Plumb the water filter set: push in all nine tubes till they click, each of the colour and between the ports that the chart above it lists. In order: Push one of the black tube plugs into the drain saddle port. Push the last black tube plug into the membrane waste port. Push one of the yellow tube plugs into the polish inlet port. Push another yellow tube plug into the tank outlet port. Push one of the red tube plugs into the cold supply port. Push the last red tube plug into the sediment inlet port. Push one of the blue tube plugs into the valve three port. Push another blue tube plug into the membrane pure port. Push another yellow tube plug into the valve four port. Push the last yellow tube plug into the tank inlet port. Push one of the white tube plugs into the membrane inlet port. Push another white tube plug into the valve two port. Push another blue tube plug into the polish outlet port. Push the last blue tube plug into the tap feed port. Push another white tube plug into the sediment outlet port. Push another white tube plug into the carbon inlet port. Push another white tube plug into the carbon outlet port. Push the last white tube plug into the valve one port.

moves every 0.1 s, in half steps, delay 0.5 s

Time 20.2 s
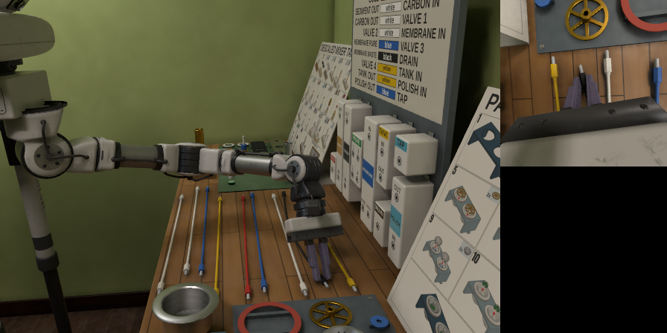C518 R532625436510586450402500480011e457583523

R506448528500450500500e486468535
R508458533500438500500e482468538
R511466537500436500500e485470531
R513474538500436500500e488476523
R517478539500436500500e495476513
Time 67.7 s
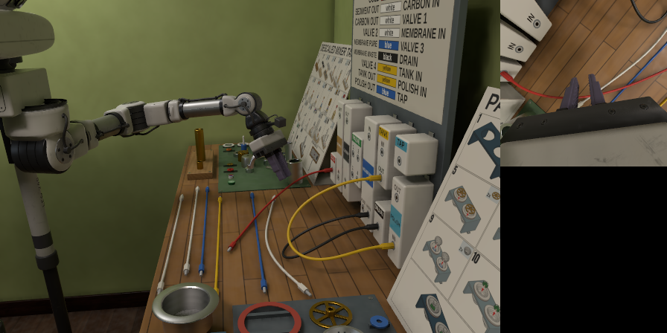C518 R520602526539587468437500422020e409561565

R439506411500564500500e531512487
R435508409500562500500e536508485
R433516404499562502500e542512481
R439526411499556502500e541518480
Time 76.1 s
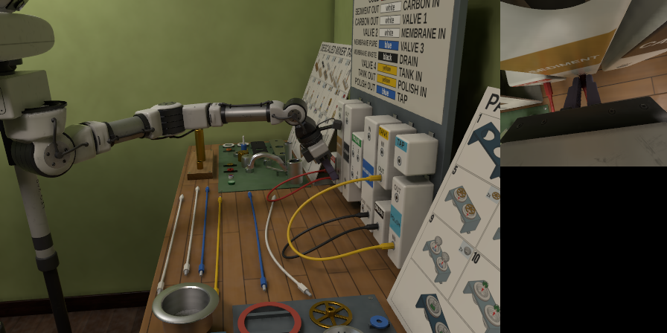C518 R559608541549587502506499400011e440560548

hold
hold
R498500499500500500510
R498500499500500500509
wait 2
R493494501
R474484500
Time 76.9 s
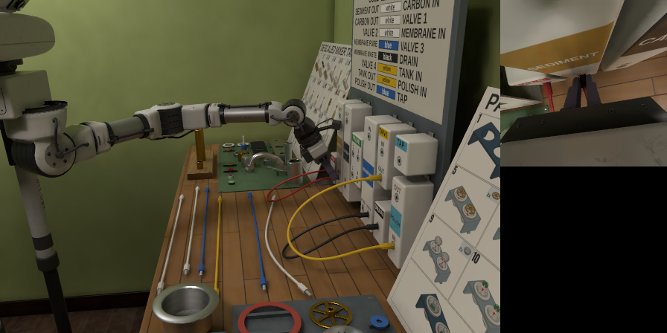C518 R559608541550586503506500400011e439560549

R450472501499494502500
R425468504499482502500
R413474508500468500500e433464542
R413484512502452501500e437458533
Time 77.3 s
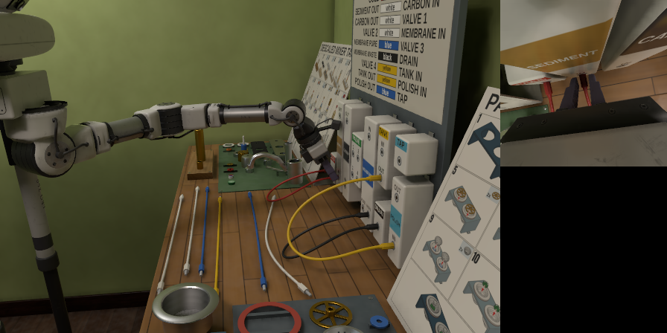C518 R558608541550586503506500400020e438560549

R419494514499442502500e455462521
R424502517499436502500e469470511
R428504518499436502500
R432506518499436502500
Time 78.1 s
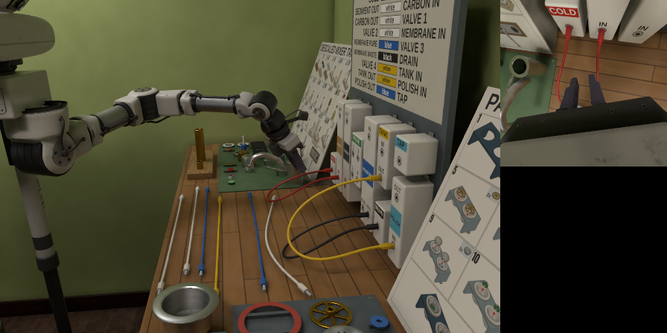C518 R532601544544587524547500412020e420549560

R430508519499436502500e497498501
R427514520502436501500e495500502
R431526522502440501500e494508504
R445540519500452500500
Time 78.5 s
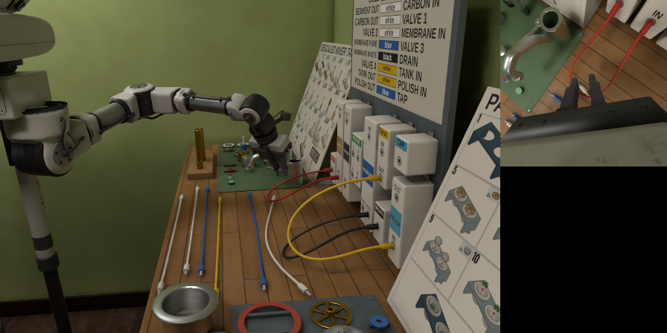C518 R518602548529587541581500442020e418546560

R462546513499468502500
R481534505499484502500
R496518500
hold
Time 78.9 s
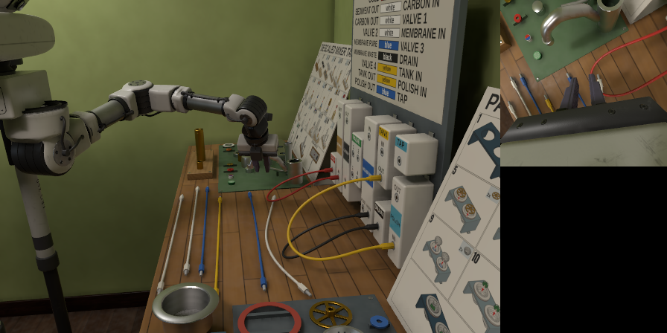C518 R504604552508587549599500484020e417545561

hold
hold
hold
hold
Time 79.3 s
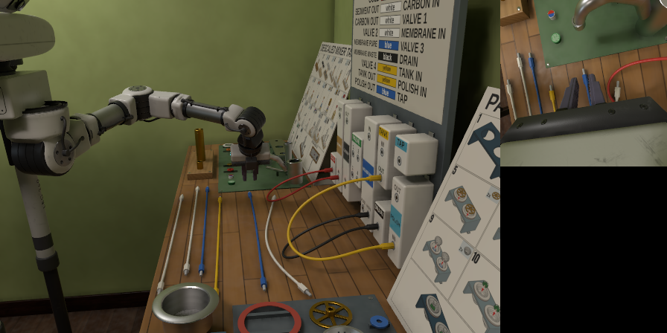C518 R495611555495587550600501509020e416549562

R498516504
R498534506
R498552506e501524503
R499556502e504520500
R500548500e504520500
R500534500
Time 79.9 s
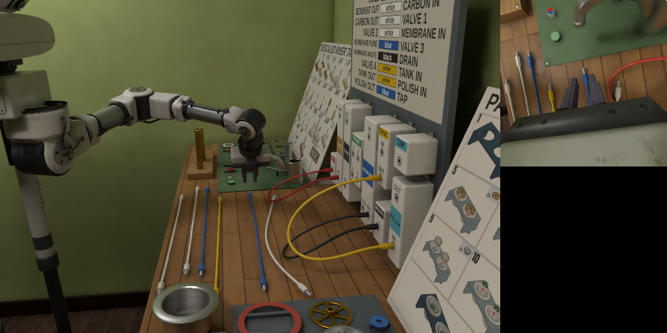C518 R495612555495587550600501509020e416550562

R500516500
hold
hold
R500504500500500500480
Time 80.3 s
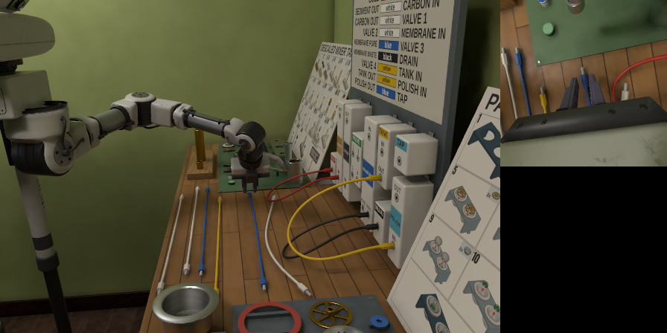C518 R495622555495587550600501509020e416554562

hold
hold
hold
hold
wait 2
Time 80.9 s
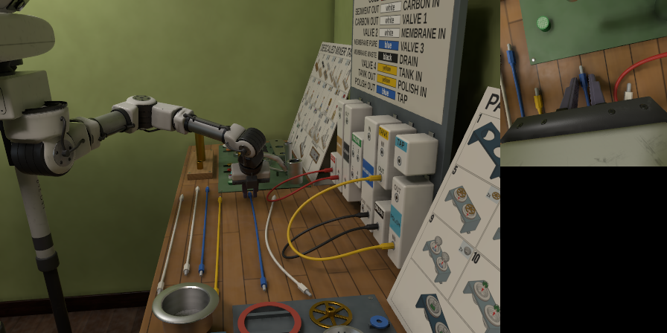C518 R495625555495586550600500509020e416556562

hold
R500482500499502502500
R498456499499506502500
R502420496500520500500e476454505
R501396492500534500500e465436505
R507380483500544500500e460428503
R510376476500550500500e461438501
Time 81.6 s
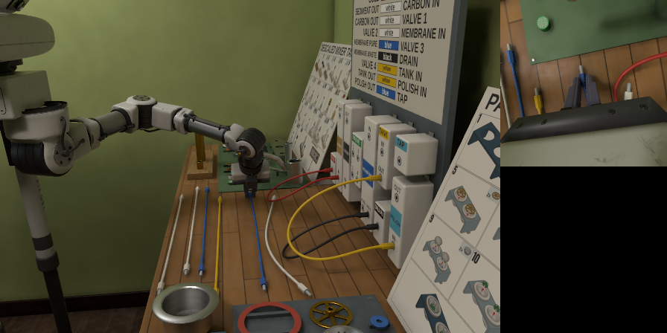C518 R495625555495586550600500509011e416556562

R518380462500556500500e467442497
R524388447500558500500e479452494
R538410427500560500500e503466488
R551434411500562500500e523480486
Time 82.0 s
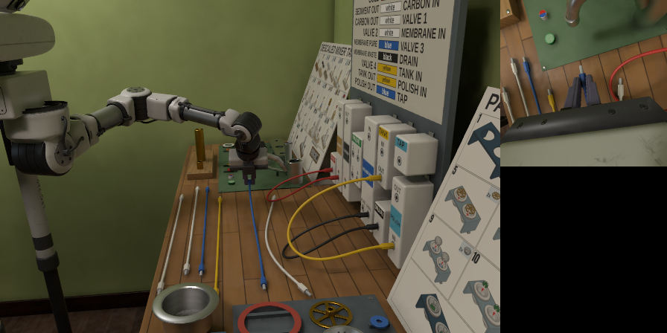C518 R495611555502586550600501495011e412548563

R563466403500562500500e541496484
R573490400500562500500e552510484
R584510405498560499500e561524482
R594522413499560497500e565530479
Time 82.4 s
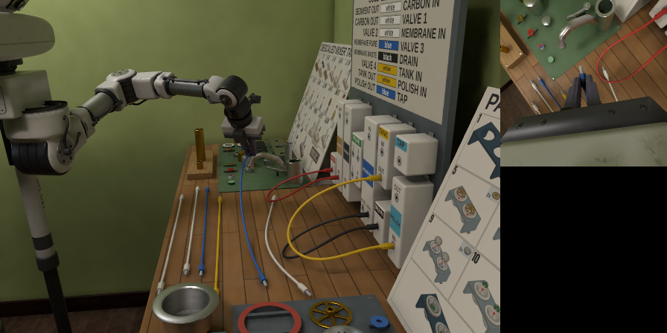C518 R498586547520586546591501458011e406536562

R601534427499558497500
R607542440501556498500
R608554457500550500500e568552470
R606558472498544499500e563550467
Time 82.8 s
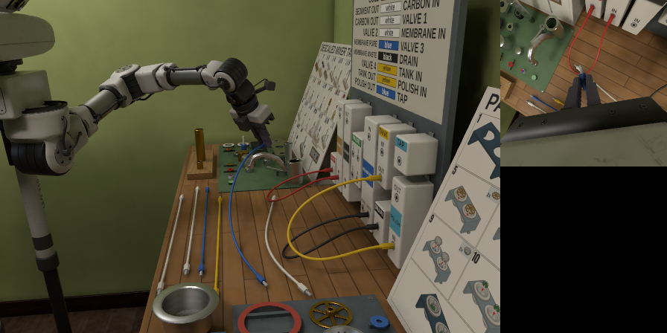C518 R510578528538587533564501424011e413534559

R591552487499528497500
R571542496501514498500
R543528500
R521516502
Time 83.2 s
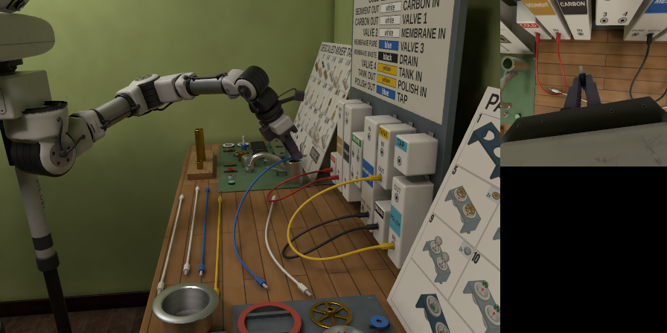C518 R531583512548587515528501404011e428542554

R507506503
hold
hold
hold
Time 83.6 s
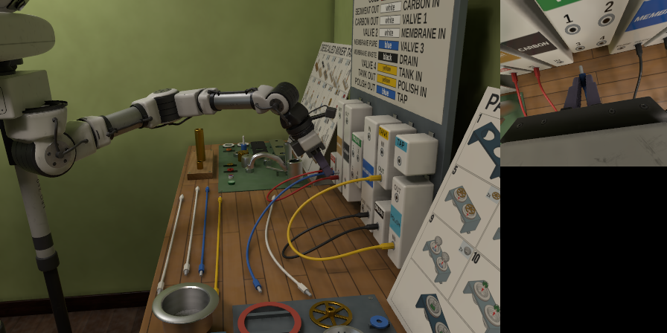C518 R549594508550587503506500400011e439551547

hold
hold
R505496498
R513492494
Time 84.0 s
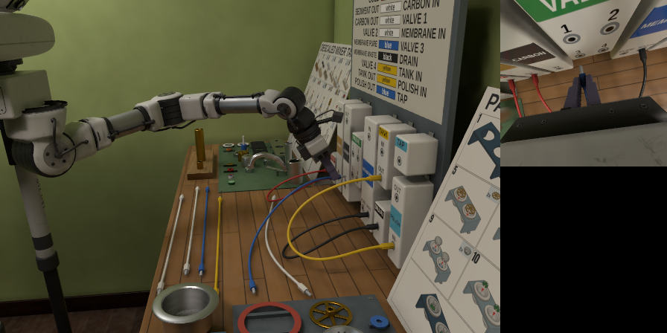C518 R552596508550586503506500400011e441552546

R517492496
R518494499
R519498501
R522500500
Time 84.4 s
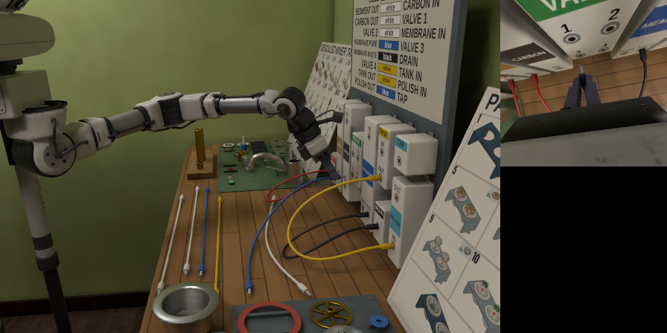C518 R552596508550586503506500400011e441552546

R514500502
hold
hold
R510500502
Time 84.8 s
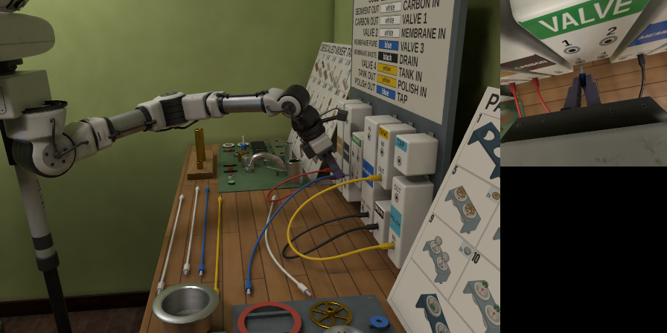C518 R555595507550587503506500400011e444552543

R518500503
R523500503e512496486
R523500503e512494486
R523502503500500496500
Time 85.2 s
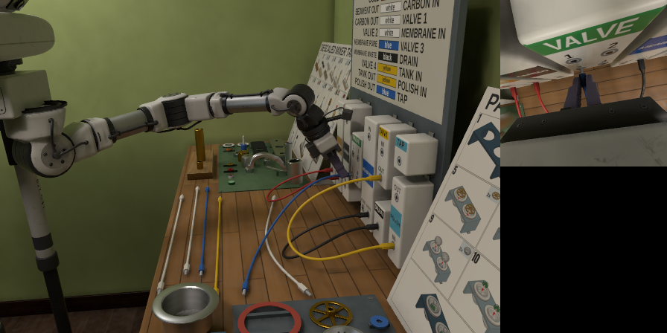C518 R558594507550587503506500400011e446552542

hold
hold
R504500502
R496502500
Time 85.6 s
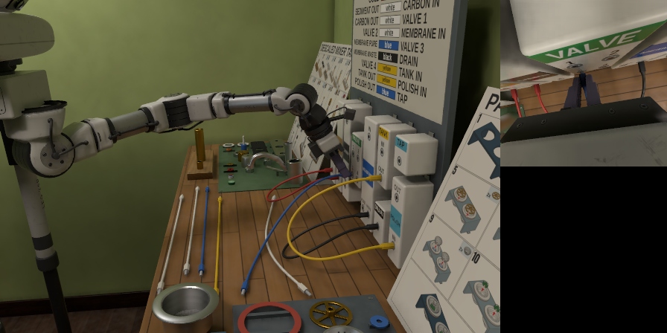C518 R559594508549587503506500400011e447552540

hold
R496500500
R496500500
hold
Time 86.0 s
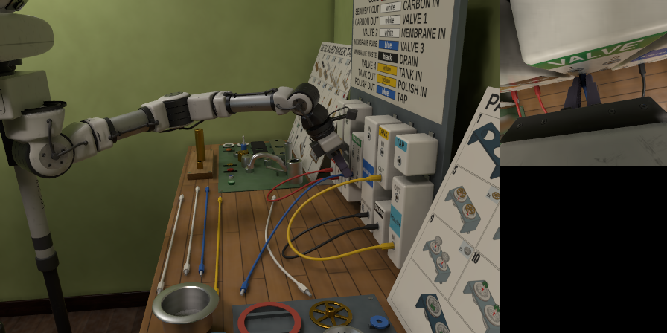C518 R560594508549587503506500400011e448552539

hold
R500498500500500500500
hold
hold
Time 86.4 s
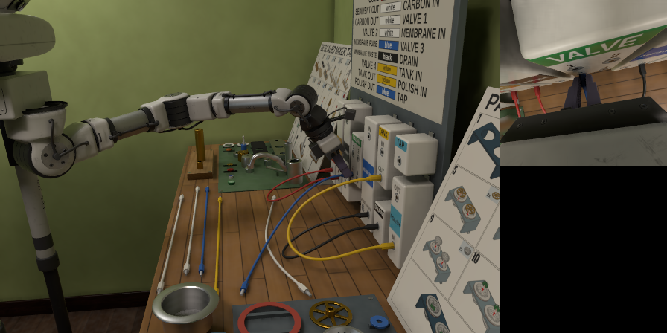C518 R560594508551586503506500400011e447552540

hold
R498500499500500500510
R498500499500500500509
hold
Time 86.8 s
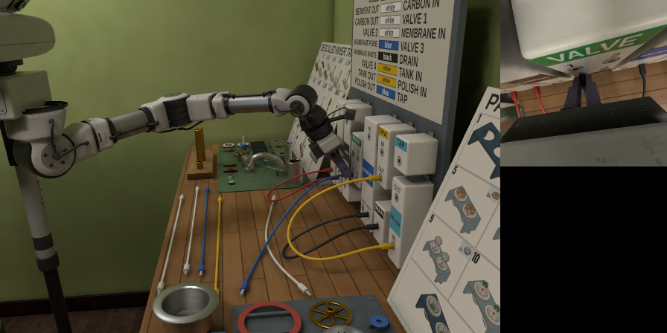C518 R560594508551586503506500400011e447552540

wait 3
R496496500
R480484496
R459470490499502502500
R436456472499510502500
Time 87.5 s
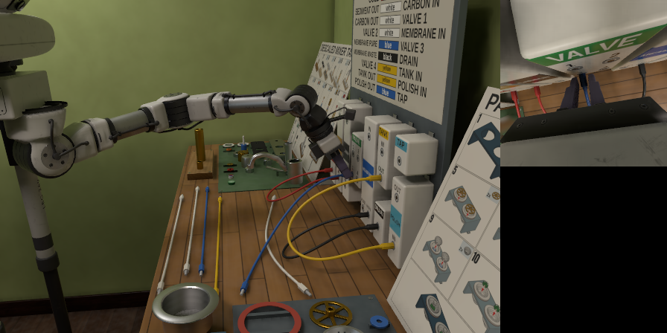C518 R560594507551586503506500400020e447552540

R420448452500520500500e455470536
R411448432500536500500e456474534
R410454418499550502500e463486528
R414466409499560502500e475500520
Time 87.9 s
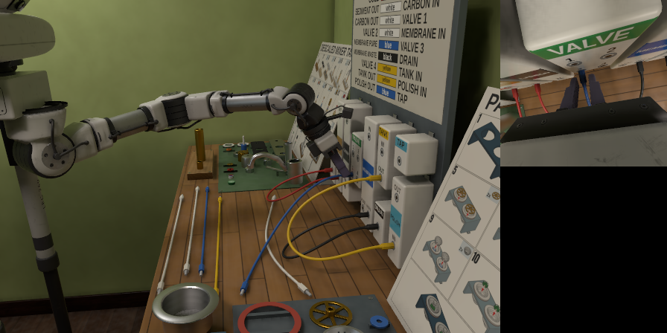C518 R557592507551586503506500400020e445552541

R417474406499564502500
R422482404499564502500
R426488405499564502500
R429494404499564502500e514518493
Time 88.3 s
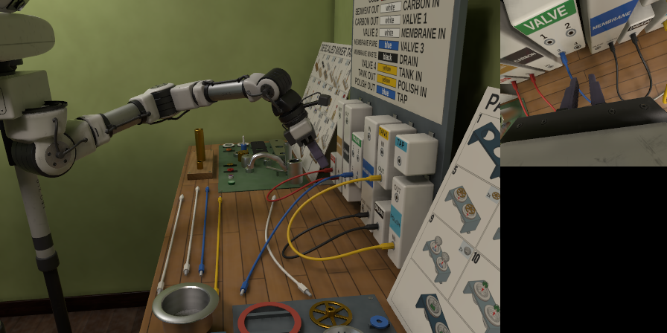C518 R541582496551586494488500401020e437547548

R431500405499564502500e520518487
R432506406499564502500e526522483
R432516406499564502500e533528477
R434526406500564500500
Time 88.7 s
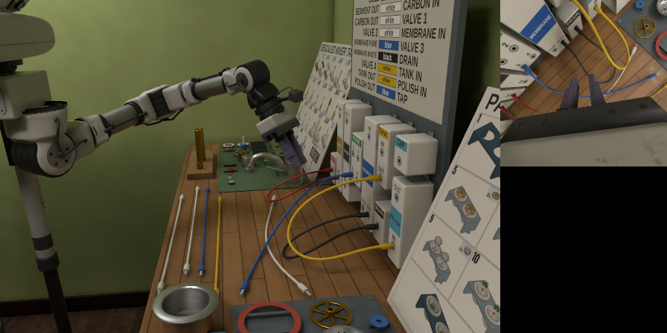C518 R524577478543586473447500415020e433548552

R436540407500564500500
R440560413499562502500
R447580422499562502500e540556460
R456600439500558500500e529560466
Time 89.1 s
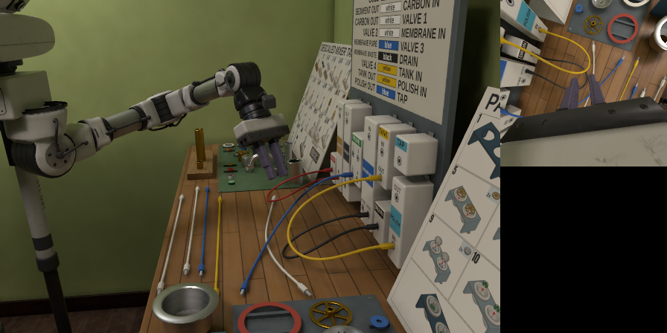C518 R510577459526587457415500447020e437552550

R468608457500552500500e521566470
R480598475500538500500e511558479
R491580490500524500500e507546483
R499548497500512500500e500526496
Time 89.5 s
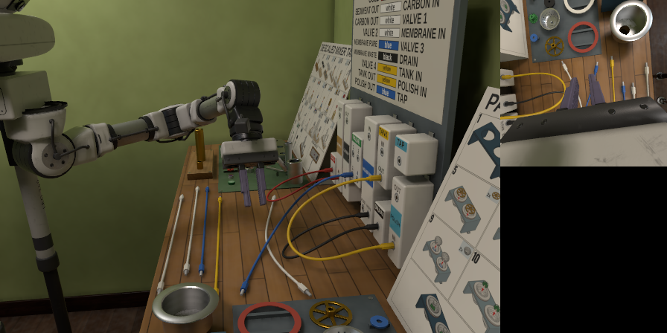C518 R497587440505587450401499489020e445561543

R500524500
hold
hold
hold
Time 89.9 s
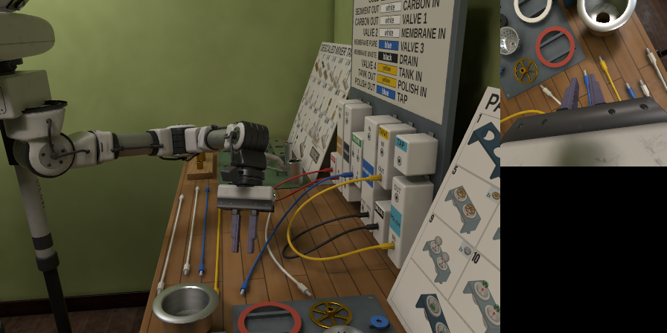C518 R491607432488587451402499522020e450573536

hold
hold
R500516500
R499534497
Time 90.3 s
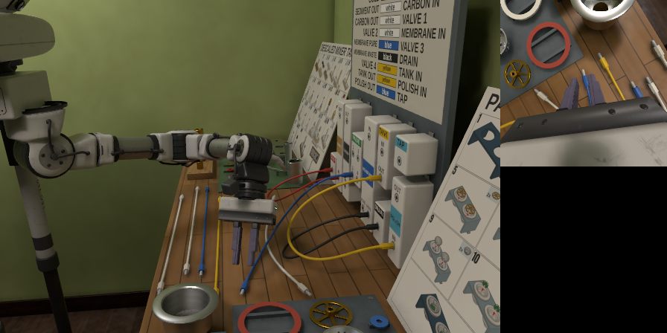C518 R491612432486586452403499525020e450577535

R499550497
R499556497e494524500
R500548500
R500534500
R500516500
R500506500
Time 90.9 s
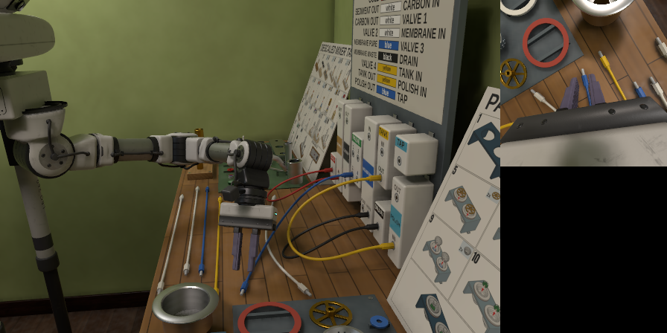C518 R491616432486587452403499525020e450579535

hold
R500504500500500500480
hold
hold
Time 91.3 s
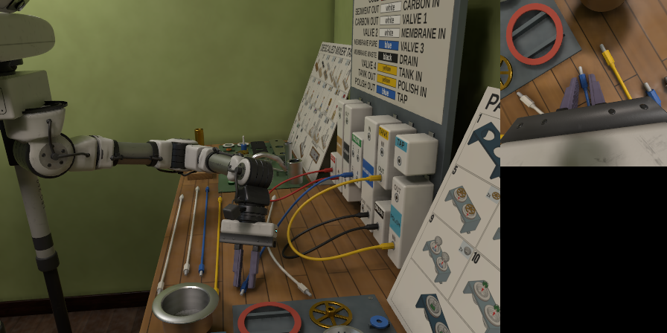C518 R491625432486586451403499525019e448583535

R500504500502500501500
hold
hold
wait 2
R497482501500498500500
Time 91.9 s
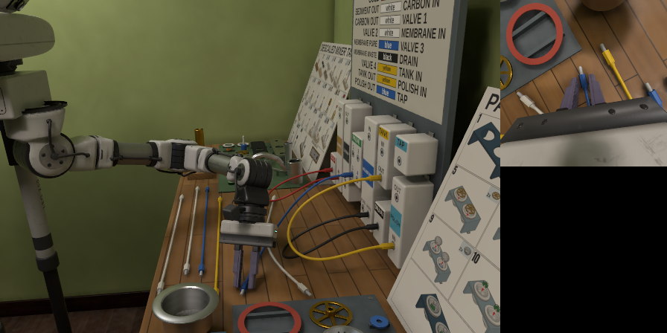C518 R491625432487586451403500525013e448583535

R496458505500492500500
R493426517500478500500e490460524
R489406532500464500500e473448545
R484402556500452500500e454444559
R482410577499444502500e435450569
R488428592499442502500e421460572
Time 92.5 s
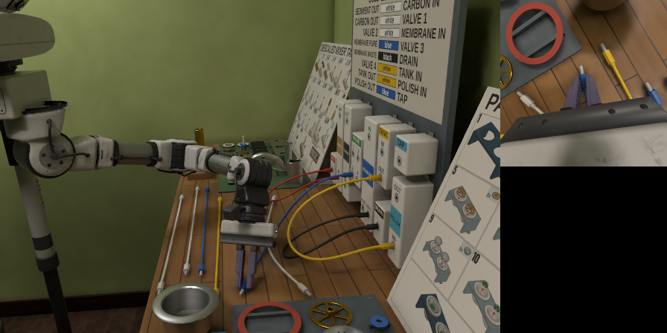C518 R491624432487586451403500525011e448583535

R498446601499440502500e415468567
R516466604500440500500e419474556
R533482600500440500500
R552496590502440501500
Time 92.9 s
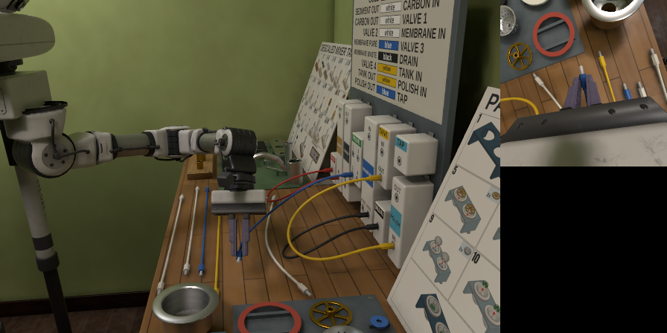C518 R489607438499587450400500502011e443574544

R568506582502440501500
R582516568502440501500e501480503
R593522553500438500500e521480491
R603524539501438498500e544484477
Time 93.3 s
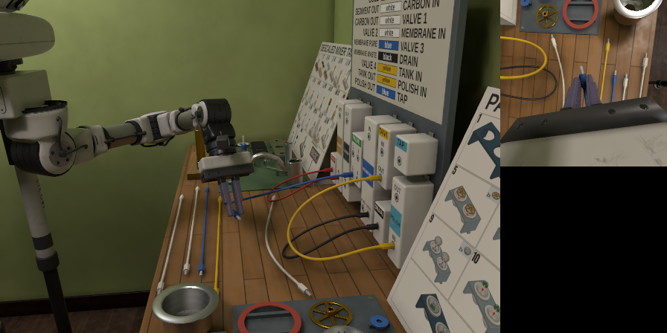C518 R489595458520586454408500460011e426566557

R608528531501440498500e559490466
R614532522503440499500e573494454
R618534518503440499500e579492444
R621532515501444498500e583498434
